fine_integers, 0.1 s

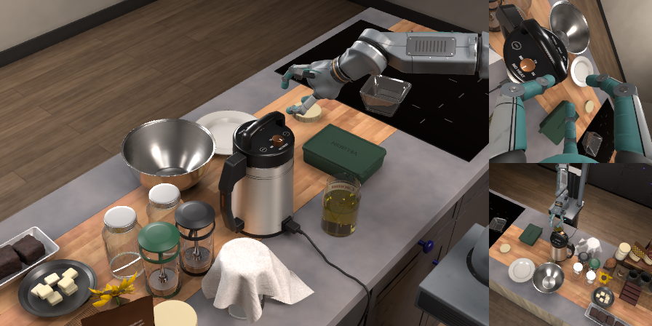R 582 211 362, 69 11 -71, 44 -85 29, 56, tips 0 -36 146, 31 18 147, -32 18 146. Camera -213 1278 1235, 52 -58 -63, -74 -67 1
58166,21110,36154,27003,8122,11453,5609,0,-3617,14648,3098,1770,14661,-3158,1788,14629

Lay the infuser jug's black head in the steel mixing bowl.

56666,25888,36548,26326,6681,10981,5623,0,-3569,14645,3107,1781,14658,-3087,1754,14621
